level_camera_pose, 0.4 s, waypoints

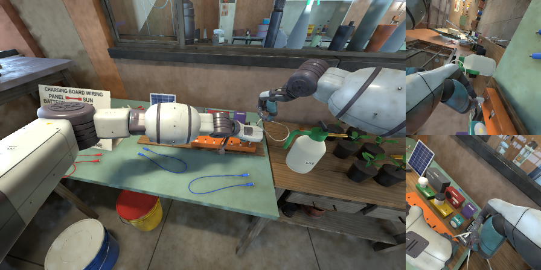R 272 383 552, 1 100 0, -17 0 99, 0, tips 24 48 134, 28 64 136, 9 56 80. L 235 486 533, 29 73 62, -96 20 21, 0, tips 20 -48 153, 24 -69 156, 9 -56 79. Base. Camera 573, 0 66 75, 100 0 0
R568596388501600500483500599000t500500500i500500500m500500500 L559621383529573562404520521000t500500500i500500500m500500500 B500500500

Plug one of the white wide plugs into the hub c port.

Rt501505498i501495497m500499501 L559624384531573561405522521000t503488496i502515495
